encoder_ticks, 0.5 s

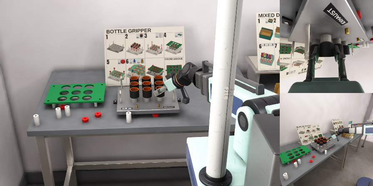R joints -15 78 48 48 37 -39 129, 702 258 90, 55 53 -64, -70 72 0, 42. Torso joints 698. Camera -847 385 923, 88 -2 -48, -4 -100 -3
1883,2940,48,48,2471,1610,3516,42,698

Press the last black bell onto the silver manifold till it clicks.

1883,2926,50,50,2481,1620,3504,32,697
